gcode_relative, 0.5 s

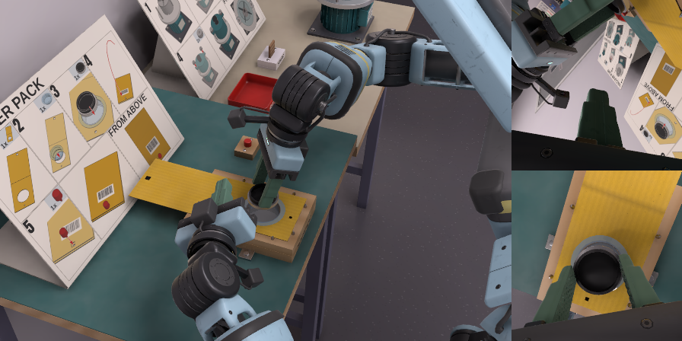R 538 37 88, 24 16 -96, 53 -85 -1, 49. L 567 137 172, 28 -95 -10, 82 29 -49, 0. Base. Camera 247 828 920, 26 -68 -68, -93 -36 0

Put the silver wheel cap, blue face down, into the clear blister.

T1 G91 G1 X-0.6 Y-1.1 Z-19.1 A0.0 B0.0 C0.0 S43.7
T2 G91 G1 X9.4 Y2.0 Z-4.4 A-1.4 B10.6 C1.7 S0.0
